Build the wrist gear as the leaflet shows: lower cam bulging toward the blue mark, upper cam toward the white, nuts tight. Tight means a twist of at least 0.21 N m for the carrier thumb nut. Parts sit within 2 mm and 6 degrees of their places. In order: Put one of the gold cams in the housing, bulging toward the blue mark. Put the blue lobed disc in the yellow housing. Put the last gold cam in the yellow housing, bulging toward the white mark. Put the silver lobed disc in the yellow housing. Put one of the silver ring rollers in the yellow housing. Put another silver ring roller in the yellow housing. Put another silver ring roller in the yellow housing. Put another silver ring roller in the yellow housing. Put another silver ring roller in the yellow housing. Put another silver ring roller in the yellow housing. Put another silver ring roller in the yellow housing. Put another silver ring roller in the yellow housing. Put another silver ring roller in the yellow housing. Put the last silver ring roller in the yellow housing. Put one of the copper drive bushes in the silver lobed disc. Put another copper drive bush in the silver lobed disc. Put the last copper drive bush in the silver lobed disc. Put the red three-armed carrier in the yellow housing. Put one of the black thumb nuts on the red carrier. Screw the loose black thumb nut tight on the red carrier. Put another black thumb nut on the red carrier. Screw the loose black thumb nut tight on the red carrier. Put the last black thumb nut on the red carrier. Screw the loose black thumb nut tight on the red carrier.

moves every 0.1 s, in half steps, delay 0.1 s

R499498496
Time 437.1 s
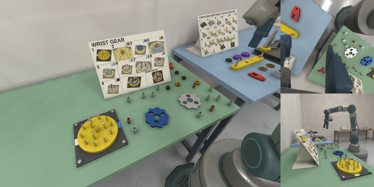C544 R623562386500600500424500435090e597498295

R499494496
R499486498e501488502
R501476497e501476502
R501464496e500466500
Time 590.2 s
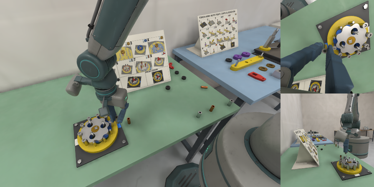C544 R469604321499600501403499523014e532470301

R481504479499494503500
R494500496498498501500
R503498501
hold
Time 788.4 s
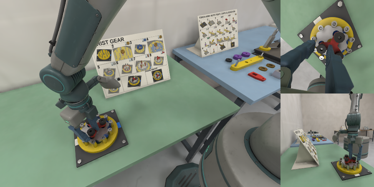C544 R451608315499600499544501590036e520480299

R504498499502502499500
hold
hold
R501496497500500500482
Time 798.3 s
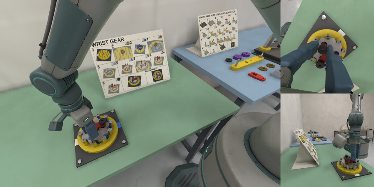C544 R447608313499600500432499573027e519481297

hold
hold
hold
hold
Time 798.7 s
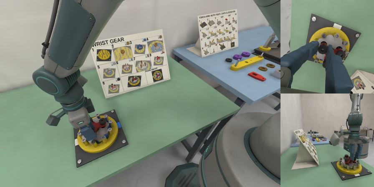C544 R448608314499600500455499589026e519481298

hold
R508496498499510498500
R508496498499520498500
R508496498498522501500
R508496498498522501500
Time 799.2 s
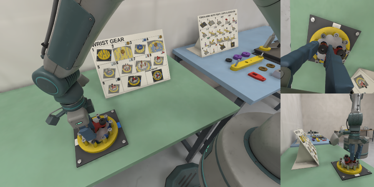C544 R448608314499600501462499592026e519481298

R510496497499516498500
hold
hold
R510496497499502498515
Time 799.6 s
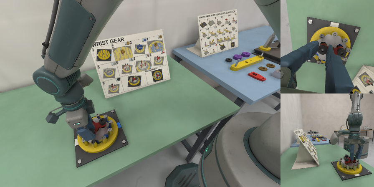C544 R448608314499600501470499595026e519481298

R510496497499502498510
hold
hold
R507498496
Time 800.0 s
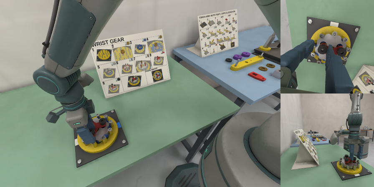C544 R448608314499600501471499596036e519481298

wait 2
R506496500
R504492505
R504484505
R501476504
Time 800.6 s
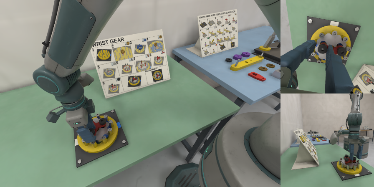C544 R449607314500600500471499596036e519481298

R503464501
R502450499
R504440499
R504438499
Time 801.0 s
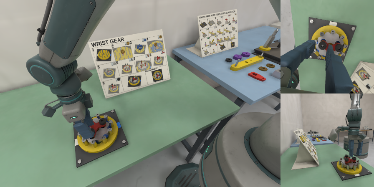C544 R448600315499600500471500596036e522477298

R502440499
R502446499
R502458499
R503472501
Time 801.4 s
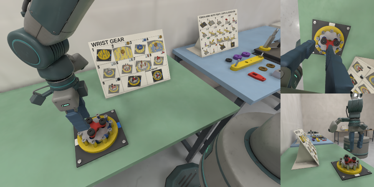C544 R449588315499600500471500596036e527473296

R503484501
hold
hold
R504498499
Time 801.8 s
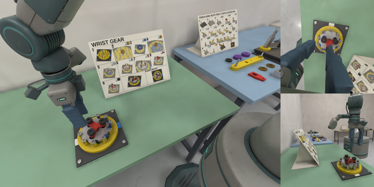C544 R449584315500600500471500596036e529471296

hold
hold
hold
hold
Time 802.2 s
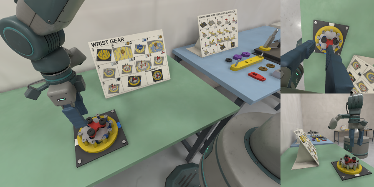C544 R449584315500600500471500596036e529471296

hold
hold
hold
hold
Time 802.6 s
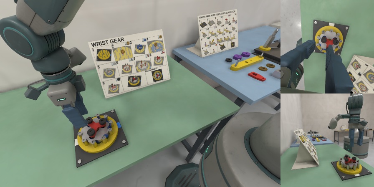C544 R449584315500600500471500596036e529471296

done
